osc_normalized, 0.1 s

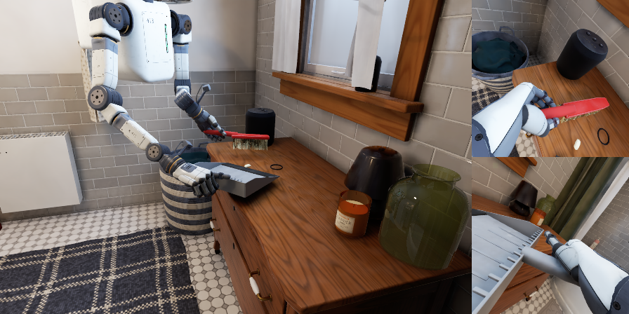R 517 -257 31, 46 12 -88, 89 -10 45, 0, tips 65 96 80, 18 38 71, 5 37 68, -10 37 64, -24 38 55. L 324 116 105, 78 12 -62, 45 -80 40, 12, tips 16 -31 124, 22 -63 126, 5 -54 125, -12 -53 122, -28 -54 109. Camera 943 -883 470, -45 81 -37, 87 49 1

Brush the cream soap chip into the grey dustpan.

[-0.031, 0.019, -0.004, 0.001, 0.009, 0.020, 1.00, 0.000, 0.000, 0.000, 0.000, 0.000, 0.000, 0.000, 0.000, 0.000, 0.000, 0.000, 0.000, 0.000, 0.000, 0.000, 0.001, 0.009, 0.004, 0.002, 0.004, -0.116, 1.00, 0.000, 0.000, 0.000, 0.000, 0.000, 0.000, 0.000, 0.000, 0.000, 0.000, 0.000, 0.000, 0.000, 0.000, 0.000]
